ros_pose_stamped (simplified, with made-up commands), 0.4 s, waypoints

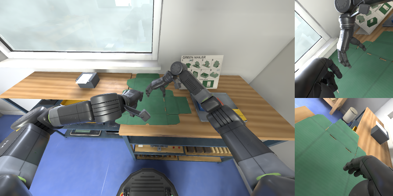R 582 -56 50, 5 2 -100, 1 100 2, 91, tips 15 -6 124, 21 100 125, 4 100 125, -12 101 122, -28 100 105. L 418 46 140, 21 -8 -97, -92 33 -22, 36, tips 15 -12 113, 15 -82 114, 6 -43 74, -10 -40 66, -22 -39 59. Base. Head 0 42. Camera 126 1 519, 68 0 -74, 0 -100 0
right_pose: {position: {x: 0.5818, y: -0.0561, z: 0.0495}, orientation: {x: 0.005, y: 1.000, z: 0.008, w: 0.026}}
right_gripper: {position: 0.0912}
right_thumb: {thumb_x: 0.0153, thumb_y: -0.0062, thumb_z: 0.1242}
right_index: {index_x: 0.0210, index_y: 0.0997, index_z: 0.1253}
right_middle: {middle_x: 0.0040, middle_y: 0.1003, middle_z: 0.1252}
right_ring: {ring_x: -0.0124, ring_y: 0.1009, ring_z: 0.1216}
right_little: {little_x: -0.0281, little_y: 0.1002, little_z: 0.1045}
left_pose: {position: {x: 0.4175, y: 0.0460, z: 0.1397}, orientation: {x: -0.570, y: 0.814, z: -0.092, w: 0.063}}
left_gripper: {position: 0.0361}
left_thumb: {thumb_x: 0.0153, thumb_y: -0.0116, thumb_z: 0.1132}
left_index: {index_x: 0.0150, index_y: -0.0819, index_z: 0.1139}
left_middle: {middle_x: 0.0063, middle_y: -0.0433, middle_z: 0.0743}
left_ring: {ring_x: -0.0103, ring_y: -0.0400, ring_z: 0.0658}
left_little: {little_x: -0.0216, little_y: -0.0392, little_z: 0.0594}
base: {forward: 0.0000, left: 0.0000, turn_left: 0.000}
head: {pan: 0.002, tilt: 0.727}

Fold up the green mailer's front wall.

right_pose: {position: {x: 0.5820, y: -0.0568, z: 0.0495}, orientation: {x: 0.005, y: 1.000, z: 0.008, w: 0.026}}
right_thumb: {thumb_x: 0.0152, thumb_y: -0.0064, thumb_z: 0.1241}
right_index: {index_x: 0.0210, index_y: 0.0994, index_z: 0.1254}
right_ring: {ring_x: -0.0125, ring_y: 0.1007, ring_z: 0.1217}
right_little: {little_x: -0.0282, little_y: 0.1002, little_z: 0.1045}
left_pose: {position: {x: 0.4135, y: -0.0349, z: 0.0442}, orientation: {x: -0.624, y: 0.776, z: -0.076, w: 0.061}}
left_gripper: {position: 0.0363}
left_thumb: {thumb_x: 0.0152, thumb_y: -0.0115, thumb_z: 0.1129}
left_index: {index_x: 0.0148, index_y: -0.0822, index_z: 0.1139}
left_middle: {middle_x: 0.0063, middle_y: -0.0441, middle_z: 0.0742}
left_ring: {ring_x: -0.0103, ring_y: -0.0400, ring_z: 0.0659}
left_little: {little_x: -0.0212, little_y: -0.0384, little_z: 0.0594}
